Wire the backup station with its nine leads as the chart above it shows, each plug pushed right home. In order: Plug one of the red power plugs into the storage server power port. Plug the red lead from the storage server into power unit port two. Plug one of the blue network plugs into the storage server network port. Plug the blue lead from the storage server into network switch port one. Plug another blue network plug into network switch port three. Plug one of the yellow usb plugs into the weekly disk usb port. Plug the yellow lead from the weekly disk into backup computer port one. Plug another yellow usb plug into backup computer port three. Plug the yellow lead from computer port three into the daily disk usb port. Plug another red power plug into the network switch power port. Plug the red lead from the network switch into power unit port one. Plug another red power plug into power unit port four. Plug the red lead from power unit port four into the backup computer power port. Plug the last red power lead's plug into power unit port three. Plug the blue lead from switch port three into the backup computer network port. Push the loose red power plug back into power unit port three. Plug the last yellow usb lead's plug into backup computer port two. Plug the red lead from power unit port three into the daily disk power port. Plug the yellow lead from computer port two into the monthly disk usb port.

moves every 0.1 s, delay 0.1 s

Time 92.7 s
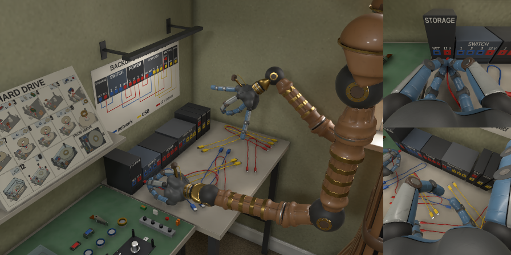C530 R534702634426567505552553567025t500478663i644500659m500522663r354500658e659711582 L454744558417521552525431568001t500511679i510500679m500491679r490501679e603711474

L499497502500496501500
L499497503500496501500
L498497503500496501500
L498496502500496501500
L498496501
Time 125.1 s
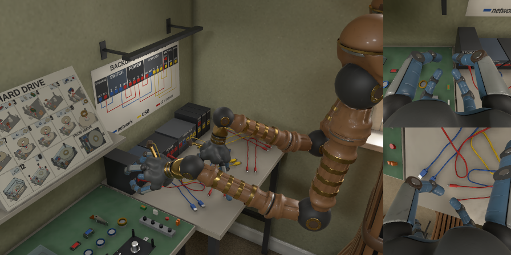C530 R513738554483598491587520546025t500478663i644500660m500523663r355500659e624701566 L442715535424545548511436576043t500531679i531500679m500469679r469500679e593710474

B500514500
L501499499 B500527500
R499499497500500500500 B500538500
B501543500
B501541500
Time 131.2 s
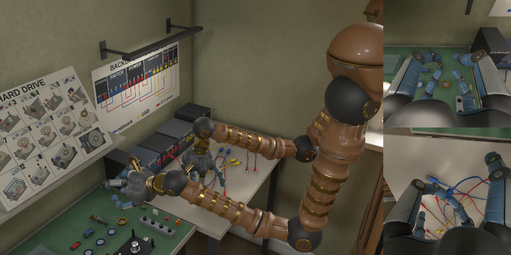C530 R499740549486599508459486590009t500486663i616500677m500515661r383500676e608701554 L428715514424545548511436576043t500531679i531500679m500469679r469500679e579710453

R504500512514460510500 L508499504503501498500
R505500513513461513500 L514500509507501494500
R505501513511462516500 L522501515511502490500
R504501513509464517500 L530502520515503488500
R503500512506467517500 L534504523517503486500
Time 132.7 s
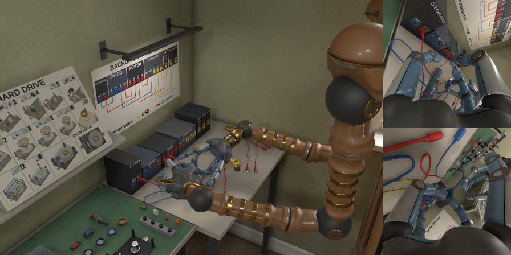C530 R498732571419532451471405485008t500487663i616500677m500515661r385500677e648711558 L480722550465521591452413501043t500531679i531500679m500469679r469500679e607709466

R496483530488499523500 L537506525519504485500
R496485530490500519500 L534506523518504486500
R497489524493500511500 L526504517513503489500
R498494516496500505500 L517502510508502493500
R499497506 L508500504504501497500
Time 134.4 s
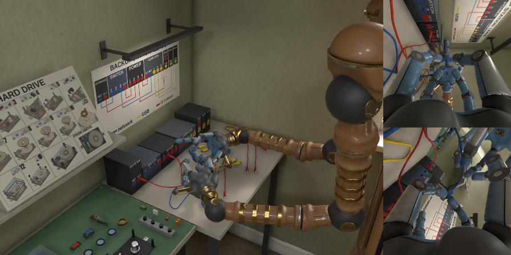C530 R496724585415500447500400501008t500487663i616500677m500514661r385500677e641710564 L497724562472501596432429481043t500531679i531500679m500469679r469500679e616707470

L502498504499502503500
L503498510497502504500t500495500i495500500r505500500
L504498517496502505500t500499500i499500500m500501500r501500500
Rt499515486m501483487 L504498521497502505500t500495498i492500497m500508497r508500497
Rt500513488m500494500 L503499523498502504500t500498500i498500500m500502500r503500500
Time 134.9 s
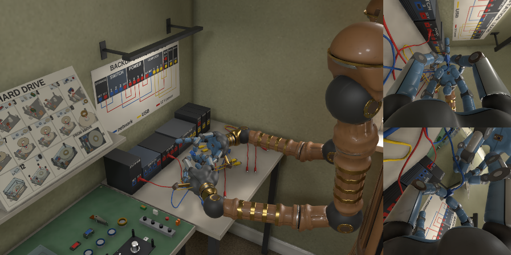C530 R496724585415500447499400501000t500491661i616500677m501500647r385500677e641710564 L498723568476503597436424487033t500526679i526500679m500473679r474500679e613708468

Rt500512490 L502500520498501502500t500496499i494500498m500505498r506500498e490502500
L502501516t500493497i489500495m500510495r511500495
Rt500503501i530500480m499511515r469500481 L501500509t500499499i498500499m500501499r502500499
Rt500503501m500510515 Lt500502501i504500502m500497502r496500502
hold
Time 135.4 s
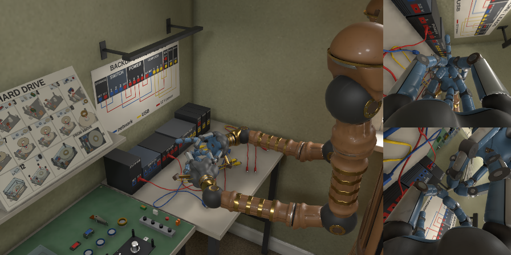C530 R496724585415500447499400501000t500490665i629500670m500500650r370500670e642710564 L498724577477505597438422489018t500520676i517500675m500482675r483500675e610709468

Rm500506511 Lt500502502m500496503
Rm500505509 L500500501t500501501
Rt500505496i501500500m500502502r500499500 L500500503t500499501i499500501m500500501r501500501
Rt500505496i498500503m500500499r504500504 Lt500495500i496500500m500505500r504500500
Ri495500505m500499499r506500505 Li495500500r505500500
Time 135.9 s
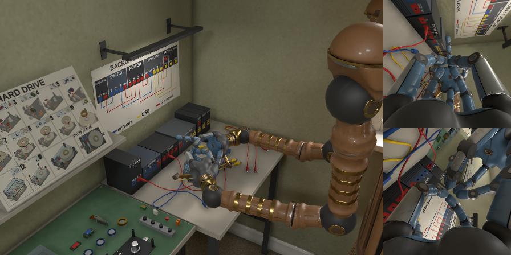C530 R496724585415500447500400500000t500491665i645500659m500507661r354500658e641710564 L498724578477505597438422489027t500523679i523500679m500476679r477500679e609709468

Ri494500505r507500506 L501499500t500494500i494500500m500506500r506500500
Rr505500504 Lt500495500i495500500m500506500r505500500
Rr505500504 Lt500495500i495500500m500506500r505500500
Ri497501502m500499500 Lt500495500i494500500m500506500r506500500
Ri496501503r503500502 Lt500495500i494500500m500506500r506500500
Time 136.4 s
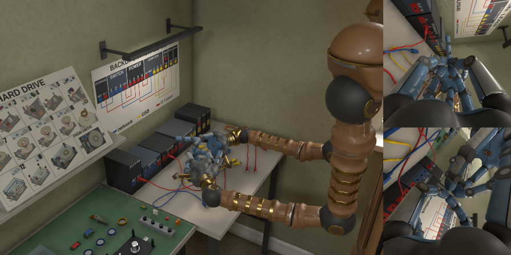C530 R496724585415500447500400500000t500492665i639499664m500507661r363500665e641710564 L498724578478505597438422490010t500515679i516500679m500485679r484500679e609709468

Rm499500500 Lt500495500i494500500m500506500r506500500
Rt500503497i496500503r501500501 Lt500494499i493500499m500507499r507500499
Rr502500501 Lt500497499i496500498m500504498r504500498
Lt500494497i491500495m500509495r509500495
Rr500500499 Lt500494497i491500495
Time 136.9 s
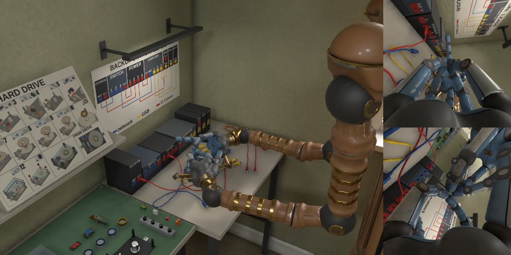C530 R496724585415500447499400501000t500492665i634500667m500508661r366500667e641710564 L498724578477505597438422489003t500511680i512500681m500488681r488500681e609709468

Rr502500501
hold
Rt500502497i499500500m500501500
Li492500496r508500496
Ri499500501 Lt500495497
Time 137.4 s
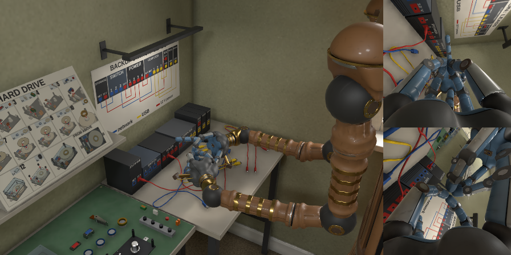C530 R496724585415500447499400501000t500492664i632500668m500508661r369500669e642710564 L498724578477505597438422489002t500510680i512500680m500489680r489500680e609709468

Li492499496
Ri499500501
Ri500500499 Li493499496m499508496
Ri501500499 Lr507499496
Ri500500499 Lt500499498i497499497m499504497r503499497
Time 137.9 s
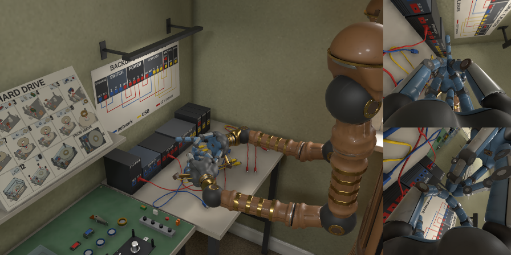C530 R496724585415500447499400501000t500492664i632500669m500508660r369500669e642710564 L498724578477505597438422489002t500510680i512500680m500489680r489500680e609709468

Ri499500500 Lt500507499i506499498m499495498r494500498
Ri499500501 Lt500511498i513499499m500486499r487500499
Lt500514501i513499500m500486499r487500500
Lt500510501i510500501
hold
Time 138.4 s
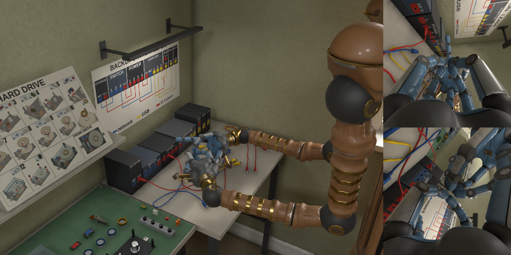C530 R496724585415500447499400501000t500492664i632500668m500508660r369500669e641710564 L498724578477505597438422489025t500523679i523499679m500477678r477500679e609709468

Lm500499501
hold
Lt500499500i500501500m500501500r501500500
hold
Rm500500501
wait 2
Lt500501500i501500500m500499500r499500500
L501499497t500507500i506500500m500493500r493500500
L501499493
L500498488500500501500
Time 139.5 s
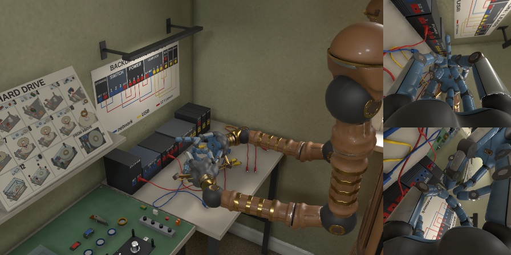C530 R496724585415500447499400501000t500492664i632500669m500508660r369500669e641710564 L498724577477505597438422489039t500530679i529500679m500471678r471500679e610709468

L499498483
L496498479
L495497476
L494497477
L494497480
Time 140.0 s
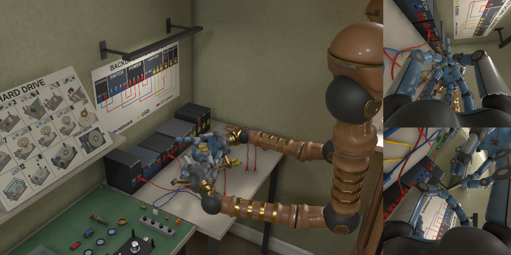C530 R496724585415500447500400501000t500492664i632500669m500508660r369500669e641710564 L496723565477505597439422489043t500532679i531500679m500469679r469500679e612708468

L495498485
L497498491
L498499495
L500499498
hold
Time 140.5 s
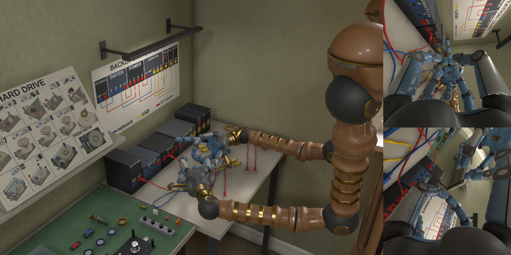C530 R496724585415500447499400501000t500492664i632500669m500508660r369500669e641710564 L494722561477505597439422489043t500532679i531500679m500469679r469500679e611709467

hold
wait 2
R503499500504499497500i500500499r499500499 L499500495501499498500
R505498500509498492500t500496499i505500496m500506502r494500496 L497501489502498497500
R508496501515497486500t500487500i512500491m500513502r488500491 L495502485503498496500
R511496502521495481500t500487498i512500491m500515502r488500491 L494502483504498495500
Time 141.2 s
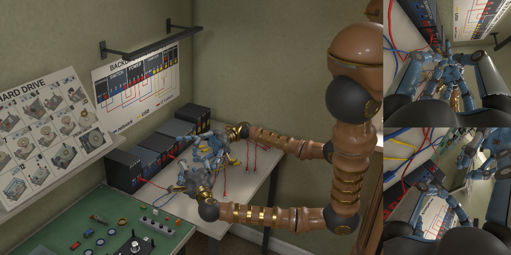C530 R498724585418517446488402487005t500488663i636500665m500513662r364500665e642710564 L493723557475503597436425486043t500532679i531500679m500469679r469500679e612708468

R512498503525493476500t500488500i510500492r490500492 L494502485504498495500
R512500503527492474500 L495501489503498496500
R512504504528489472500t500498501 L497500493
R513509504528487468500 L500500496
R513513503527486466500t500501500m500499500
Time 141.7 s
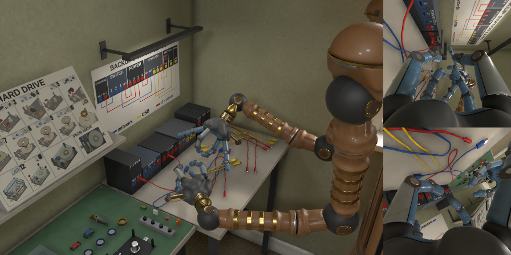C530 R506729588451577459452437439028t500477663i646500658m500524663r354500658e629707570 L490724552473500596432429481043t500532679i531500679m500469679r469500679e611708468

R513515502525486465500
R510512502519490472500
R506507501511495483500
R504506499506497489500
R503505499504498492500
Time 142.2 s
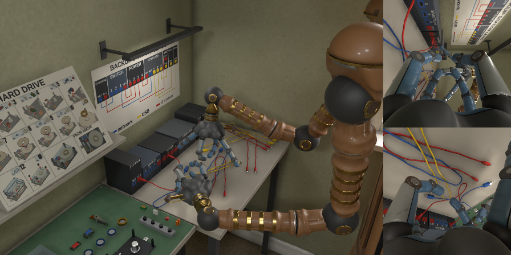C530 R512736589494598480446480419026t500477663i646500658m500523663r354500657e612700575 L490724552473500596432429481043t500532679i531500679m500469679r469500679e612708468

R503505500504498493500e491493514 L501499500
R502505499504498492500e493491525
R503506501504498492500e494489531
R504511501504498492500e495489528
R505519501504499492500e493491516
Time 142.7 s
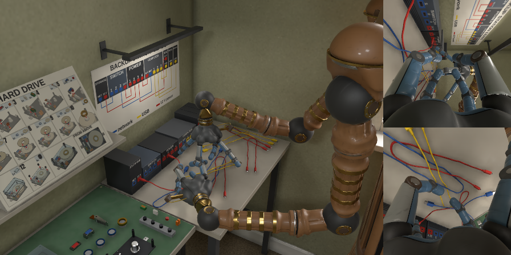C530 R514741590510599488447495416026t500477663i646500658m500523663r354500657e608695587 L490724552473500596432429481043t500532679i531500679m500469679r469500679e612709468

R504522500503499494500
R502521499
R500517498
R500512497
R500507495
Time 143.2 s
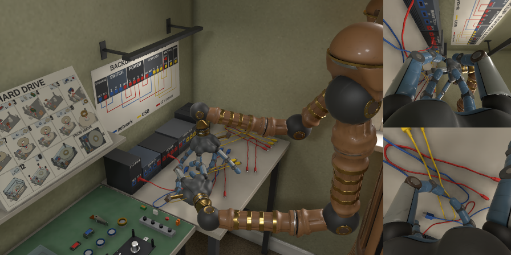C530 R515751590515598491447500415026t500477663i646500658m500523663r354500657e607695587 L490724552473500596432429481043t500532679i531500679m500469679r469500679e612708468

R498503492
R499501490
R501499488
R505499488
R508499489
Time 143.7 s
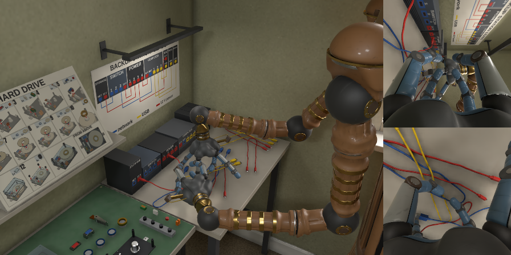C530 R515752584515598491447500415026t500477663i646500658m500523663r354500657e608696585 L490724552473500596432429481043t500532679i531500679m500469679r469500679e612708468

R511499490
R512499490
R513500491
R512499491
R510497493
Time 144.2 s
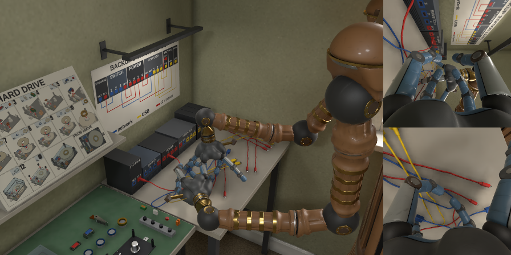C530 R521752579515599491447500415026t500477663i646500658m500523663r354500657e614700581 L490724552473500596432429481043t500532679i531500679m500469679r469500679e612709468

R507494495
R503488498e498496510
R499480500e494489528
R497475502e491483540
R497475503e490480541
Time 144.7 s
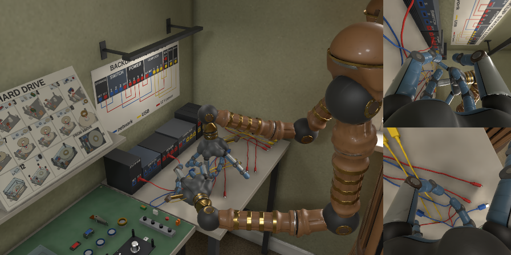C530 R522744578514599492447501415026t500477663i646500658m500523663r354500657e613696590 L490724552473500596432429481043t500532679i531500679m500469679r469500679e612708468

R498479503e491483531
R499484502e493488520
R497491503499503501500e495492511
R493495506499506502500
R490497510500512504500
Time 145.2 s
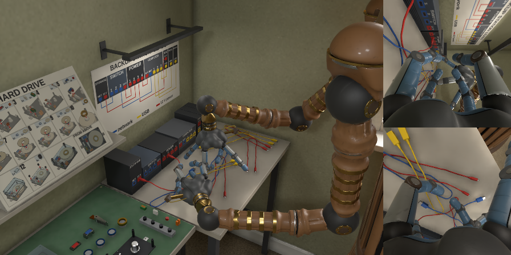C530 R519737580513599491443499418026t500477663i646500658m500523663r354500657e611691600 L490724552473500596432429481043t500532679i531500679m500469679r469500679e612708468

R487498512501520505500
R486499513502529504500
R486500513502537503500
R487501512501541503500
R488502511500541503500
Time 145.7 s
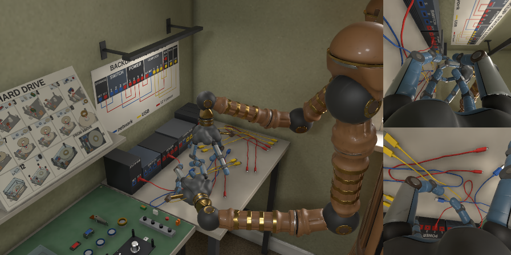C530 R511737588500599489407497464026t500477663i646500658m500523663r354500657e612693596 L490724552473500596432429481043t500532679i531500679m500469679r469500679e612708468

R488502511500541503500
R489503510499542502500
R488504511497542502500e500503494
R488505510496541502500
R490505509496538502500
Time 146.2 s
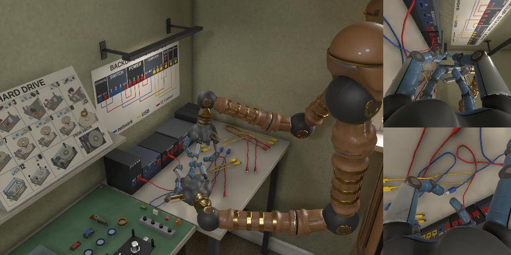C530 R503739594489599489410495544026t500477663i645500658m500523663r354500657e612695591 L490724552473500596432429481042t500532679i531500679m500470678r469500679e612708468

R492504508497533502500
R493503506497525502500
R496502503498516501500
R499501502499508501500
hold
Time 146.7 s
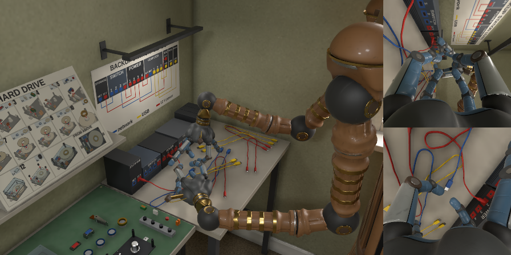C530 R499741597483598490436497577026t500477663i646500658m500523663r354500657e612697588 L490724552473500596432429481043t500532679i531500679m500469678r469500679e612708468

hold
hold
hold
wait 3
R499503500501499499500
R498508499502497497500
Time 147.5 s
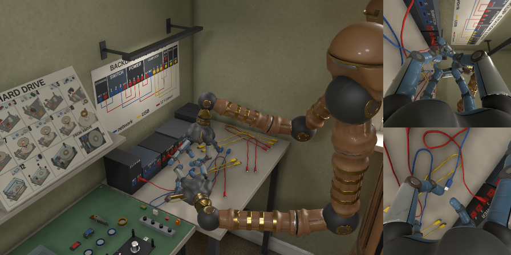C530 R499742597483598491436496576026t500477663i646500658m500523663r354500657e612696588 L490724552473500596432429481043t500532679i531500679m500469678r469500679e612708468

R495514498502495495500
R493519498503494494500
R494522498503494495500
R495523498503495495500
R497520499502497497500
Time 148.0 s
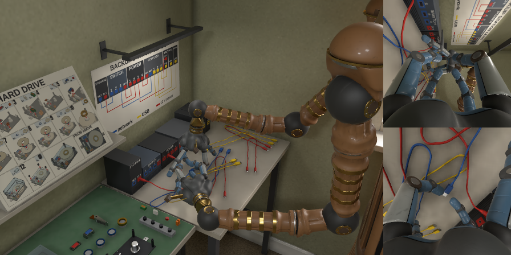C530 R496753597495600494428500569026t500477663i646500658m500523663r354500657e604692590 L490724552473500596432429481043t500532679i531500679m500469678r469500679e612708468

R499514500501498499500
R501509499
R501506499t500503500m500497500
Rt500505500m500495500
hold
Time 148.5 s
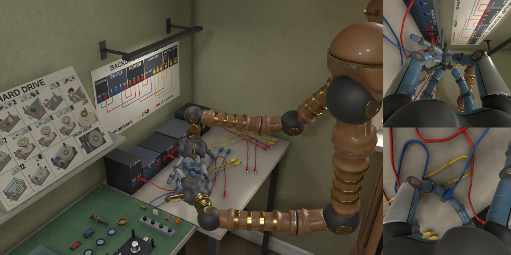C530 R496758597497600496427500568021t500480662i646500658m500520662r352500656e602691589 L490724552473500596432429481043t500532679i531500679m500469678r469500679e612708468

Rt500504501m500496501
Rt500504501m500496501
Rt500504501m500496501
Rt500502499i499500501m500497498r502501502
Rt500507495i494500505m500488492r507501506
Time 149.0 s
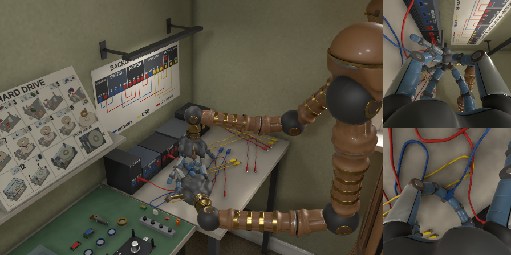C530 R496757597496600496427500568012t500485663i646500658m500516663r352499656e602691589 L490724552473500596432429481043t500532679i531500679m500469678r469500679e612708468

Rt500512491i492500506m500481486
Rt500511493i492500506m500483488
Rt500510493i492500506r507500506
Rt500509494i492500506m501486490r507500506
Ri492500505
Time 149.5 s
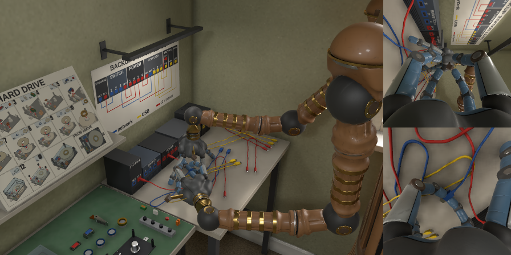C530 R496758597497600496427500568009t500485661i634500666m499514661r353500656e602691589 L490724552473500596432429481043t500532679i531500679m500469678r469500679e612708468

Ri492500505m501487491
Rt500508495i492500505
Ri492500505
Ri492500505
R501500499
R501496499i492500505m501488492
R501489498i491500505r507500506
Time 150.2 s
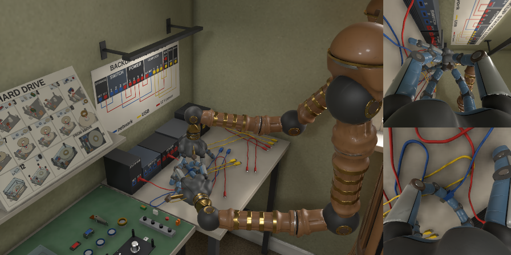C530 R496757597497600496427500568009t500485662i626500672m499514662r354500657e602691590 L490724552473500596432429481043t500532679i531500679m500469678r469500679e612709468

R500481498i492500504r508500506
R499474498500500501500t500507495m501489492r508500506e497496506
R499472497501499502500t500509494i497500501m501486490r508500506e498496506
R500475496503496505500t500513490m501480484r508500505
R501480496507493509500t500514489m501479483r508500505
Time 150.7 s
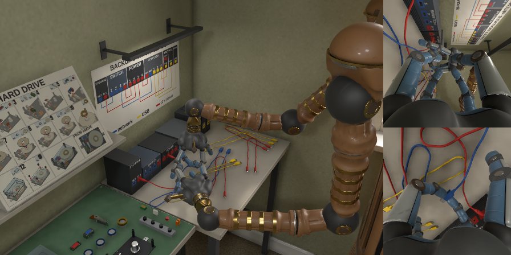C530 R495745596493600497426497567009t500486662i617500676m499514662r366500667e603691591 L490724552473500596432429481043t500532679i531500679m500469678r469500679e612708468

R503488495512489517500i499500500r508500505
R504493494515485523500r508500505
R505496494515485525500r509500505
R504498495513486524500r509500504
R503500495512486523500r508500504
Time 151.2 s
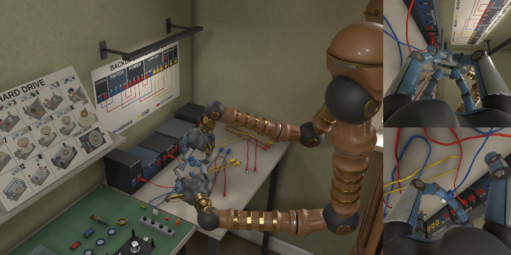C530 R495740594457589513421456542009t500486662i616500677m499514662r378500674e629706577 L490724552473500596432429481043t500532679i531500679m500469678r469500679e612708468

R503498496510487524500
R504496496509487525500
R504494497508487526500
R503493497506489524500
R503492499504491520500
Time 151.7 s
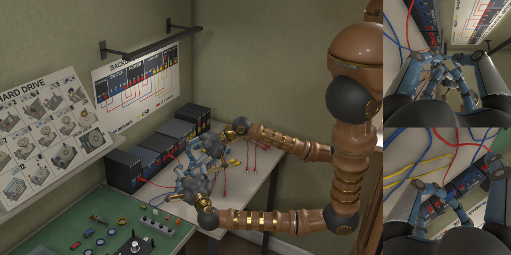C530 R495737591420559509442419514009t500486662i616500677m499514662r385500677e650711551 L490724552473500596432429481043t500532679i531500679m500469679r469500679e611708468

R503492500503491517500
R503492499502491517500
R502492499502492517500
R502493499501491516500
R502492499499489514500
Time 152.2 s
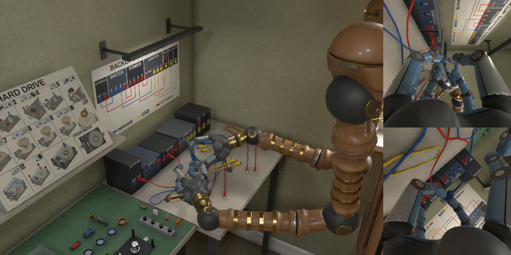C530 R495731590405530496470405502009t500486662i616500677m499514662r385500677e655711546 L490724552473500596432429481043t500532679i531500679m500469678r469500679e611708468

R502491499499487513500
R502491498499486513500
R501491497499485513500 L502499502
R501491496499480511500 L505499507
R502492495498477509500 L508499512e504499506
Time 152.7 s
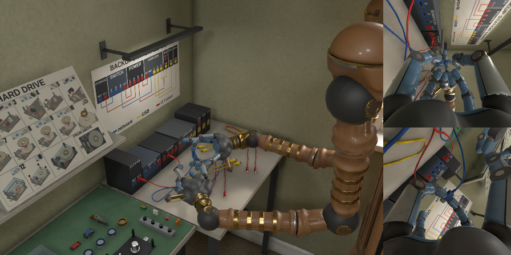C530 R495726588405506470493400499009t500486662i616500677m499514662r385500677e649711556 L491724553473500596432429481043t500532679i531500679m500469678r469500679e612708468

R502495496499481505500 L510499517
R502498496500487501500 L512499519
R501499496500493500500 L512499516
L509499511501500500500
L504499505
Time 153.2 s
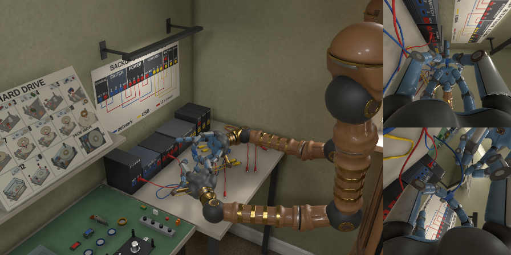C530 R496724586415500448500400500009t500486662i616500676m499514662r385500677e643710566 L496724562473500596432429481043t500532679i531500679m500469679r469500679e616707470

hold
hold
hold
hold
L504499502t500495500i496500500m500503501r505500500
L506500506500499499500t500494500i494500500m500504501r506500500
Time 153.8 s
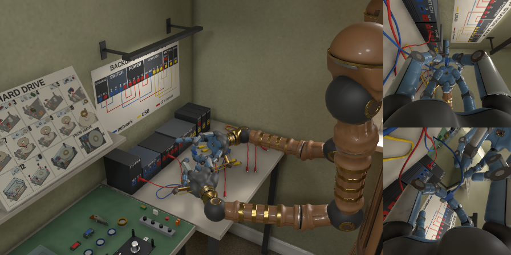C530 R496724586415500448500400500009t500486662i616500676m499514662r385500677e643710567 L497724563473500596432429480043t500531679i531500679m500469679r469500679e616707471

L509500513500498499500t500494500m500505500
L510500520t500498499i498500499m500503499r502500499
L509500525501499499500t500495498i493500497m500507497r507500497
R501499499 L507499525t500498500i498500500m499503500r502500500
L504499522500499500500t500497499i496500498m499504498r504500498
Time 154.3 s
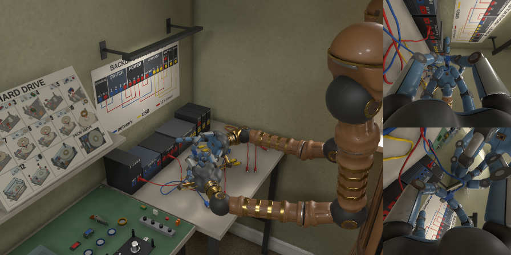C530 R496724586415500448500400500009t500486662i616500676m499514662r385500677e643710567 L501724573471500596431431479029t500524678i524500678m501475678r476500678e618707472

L501499517t500495497i492500496m499509496r508500496e495500503
L500499510t500501501i501500501m499500501r499500501
L500499505
L500499502
Lt500501500m499496502
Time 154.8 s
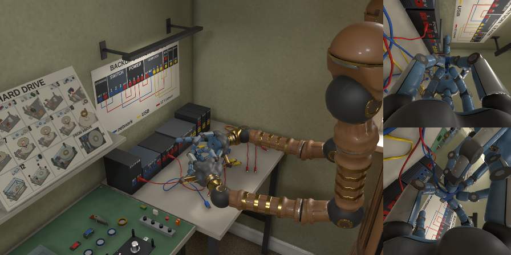C530 R496724586415500448500400500009t500486662i616500676m499514662r385500677e643710567 L501724580470500595431431479025t500523679i523500678m500478678r477500678e616707472

hold
Lt500496500i497500500m500501501r503500500
Lt500495500i495500500m500504501r505500500
Li495500500r506500500
Lt500495500i495500500m500505500r506500500
Lt500495500i495500500m500506500r506500500
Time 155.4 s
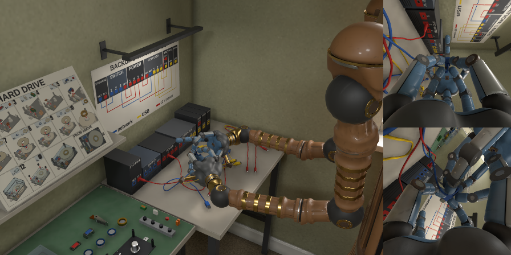C530 R496724586415500448500400500009t500486662i616500676m499514662r385500677e643710567 L501724580470500595431431479018t500519679i519500679m500480679r481500679e616707472

Lt500495500i494500500m500506500r506500500
Lt500501499i494500499m500506499r501500499
Lt500501499i496500499m500507499
Lt500492496i491500495m500510495r512501494
hold
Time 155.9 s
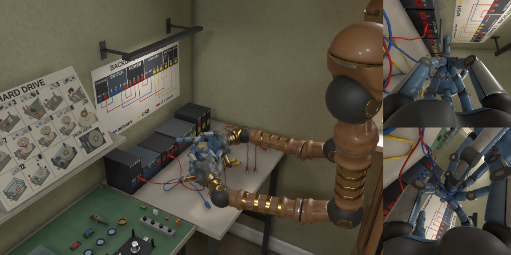C530 R496724586415500448500400500009t500486662i616500676m498514662r385500677e643710567 L501724580470500595431431479011t500518679i515500680m500486680r483499679e616707472

Lr511501496
Li493500496r510501495
Lt500496498i492500495m499507495r511501494
Lt500495498i491500495m499508495r512501494
Lt500494497i490500494m499509494r513501493
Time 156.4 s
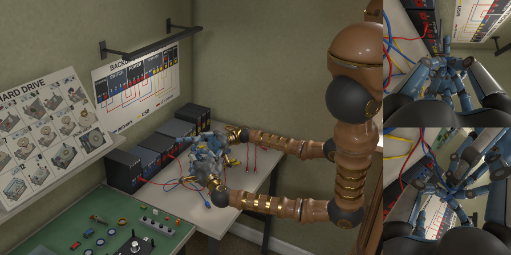C530 R496724586415500448500400500009t500486662i616500676m498514662r385500677e643710567 L501724580470500595431431478002t500511677i512500678m500489678r486499679e617707472

Li489500494m500511494r514501492
Lt500494496i488500493m500512493r515501491
Lt500493496i487500493m500513492r516501491
Lt500492496i486500492m500514492r517500490
Lt500491495i485500491m500515490r518500489
Li484500491m500516490r519500489
